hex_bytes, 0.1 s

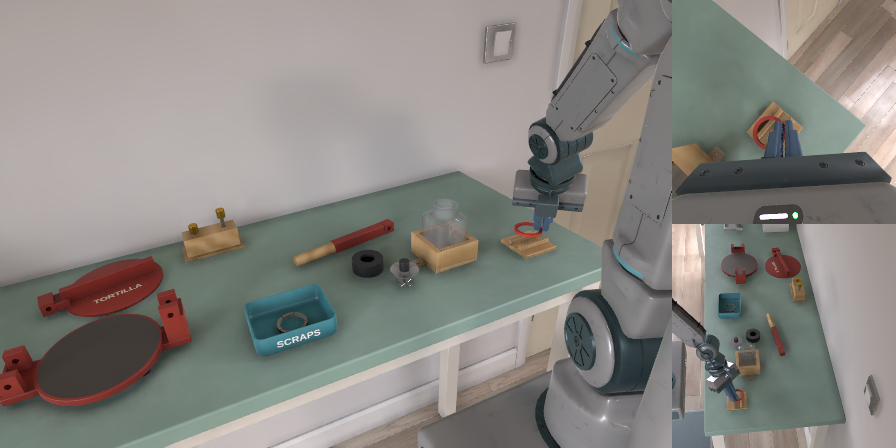R 353 441 753, 16 90 40, 93 0 -38, 3. Camera 494, -4 48 88, 100 8 0

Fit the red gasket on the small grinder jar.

84A75371983C7EC76CFFC
